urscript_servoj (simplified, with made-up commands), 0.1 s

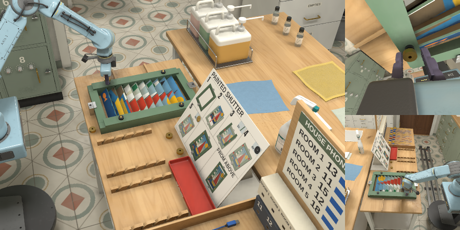R joints -36 43 -38 97 17 60 -16, 583 110 911, 0 0 -100, -26 -96 0, 37. Torso joints 495. Base. Camera 329 -1312 1968, 28 69 -67, 93 -36 2
servoj([-0.6364, 0.7538, -0.6588, 1.6984, 0.2902, 1.0449, -0.2743])
rq_move(125)
set_torso([0.495])
set_base([0.000, 0.000, 0.0000])

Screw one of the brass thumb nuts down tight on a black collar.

servoj([-0.6556, 0.7437, -0.6725, 1.7139, 0.2945, 1.0146, -0.2592])
set_base([0.000, 0.000, 0.0002])
